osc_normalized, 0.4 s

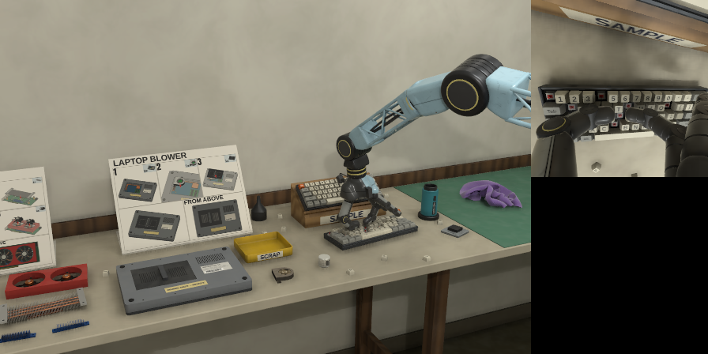R 802 -477 34, -9 -11 -99, -69 -71 14, 15, tips 0 -19 156, 30 123 159, 0 19 160, -30 124 157. Base. Camera 534 1180 744, 32 -90 -31, -94 -33 -2

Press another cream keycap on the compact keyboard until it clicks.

[-0.036, 0.016, 0.067, 0.000, 0.000, 0.000, 0.75, 0.000, -0.012, 0.011, 0.000, -0.007, 0.006, 0.000, 0.000, 0.000, 0.000, 0.000, 0.000, 0.000, 0.000, 0.000]
